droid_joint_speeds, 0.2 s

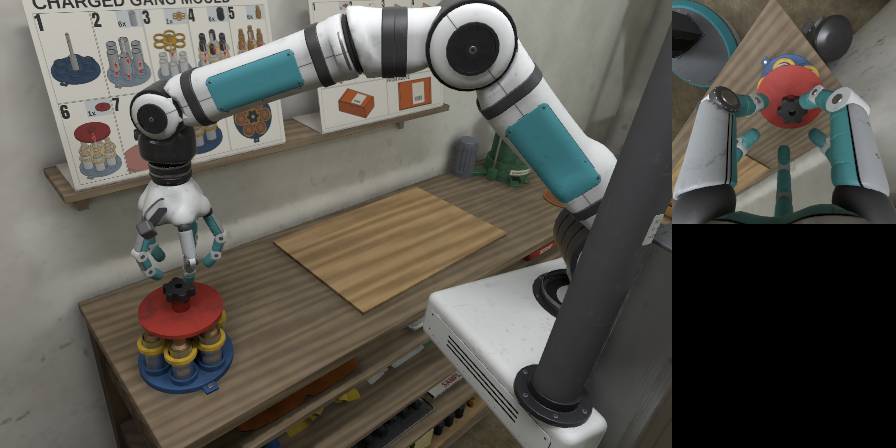R joints -59 38 76 0 67 53, 389 544 235, -1 0 -100, 100 10 -1, 67, tips 0 -42 147, 40 -14 146, 25 33 147, -25 34 147, -40 -13 147. Torso joints 740. Base. Camera -305 629 723, 76 -40 -52, -42 -90 7

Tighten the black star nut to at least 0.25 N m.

[-0.08, -0.24, 0.12, 0.00, 0.11, 0.08, 0.57, 0.000, 0.000, 0.000, 0.000, 0.000, 0.000, 0.000, 0.000, 0.000, 0.000, 0.000, 0.000, 0.000, 0.000, 0.000, 0.000, 0.000, 0.000, 0.00]
